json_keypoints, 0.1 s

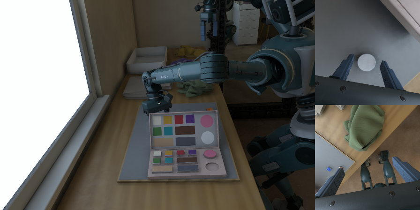R 416 16 312, 0 0 -100, 0 -100 0, 110. L 361 509 44, -22 9 -97, 39 92 0, 60. Base. Camera -247 1193 605, 60 -66 -45, -77 -64 -8
{"right": {"points": [416.3, 16.3, 431.8, 416.3, 81.3, 311.8, 416.2, -48.7, 311.7]}, "left": {"points": [386.7, 498.9, 161.0, 376.3, 546.4, 44.2, 345.3, 472.3, 44.5]}, "base": [0.0, 0.0, 0.000]}

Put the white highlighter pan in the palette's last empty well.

{"right": {"points": [416.1, 16.3, 431.8, 416.1, 81.3, 311.8, 416.0, -48.7, 311.8]}, "left": {"points": [387.8, 498.0, 150.2, 377.7, 545.5, 33.3, 346.6, 471.4, 33.5]}, "base": [-0.1, -0.1, 0.000]}
